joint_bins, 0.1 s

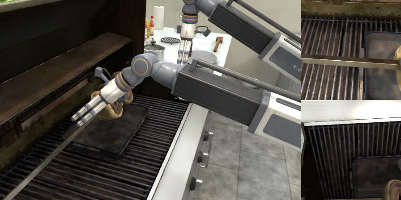R joints 10 115 197 0 -115 -100, 603 -264 379, 0 0 -100, 0 100 0, 126, tips 0 -75 146, 12 74 147, -12 74 147. L joints -7 100 190 -11 -56 100, 821 122 302, 71 8 -70, 4 -100 -7, 126, tips 0 77 145, 12 -74 147, -12 -74 147. Torso joints 715. Camera 419 758 737, 27 -84 -47, -95 -32 4

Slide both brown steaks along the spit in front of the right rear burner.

128 128 128 128 128 128 255 128 128 128 128 128 128 128 128 128 124 128 130 125 127 132 255 128 128 128 128 128 128 128 128 128 128
